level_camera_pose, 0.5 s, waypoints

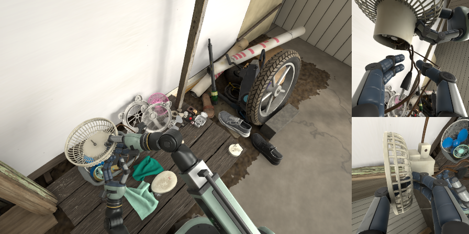R -182 726 363, -88 46 13, 46 89 -5, 0, tips 0 -5 145, 12 8 146, -12 9 146. L -169 830 350, 0 -54 84, 91 -35 -22, 23, tips 0 20 144, 12 -20 146, -12 -20 146. Camera 1340, 7 82 56, 100 -8 0
R455681341412546513546589495000t500500500i500500500m500500500 L458707337500446584591465478023t500500500i500500500m500500500

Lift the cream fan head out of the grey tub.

R455681341412545513545589495000t500531478i500471481m500477488 L458704343502449586591465478026t500502502i500499501m500500501
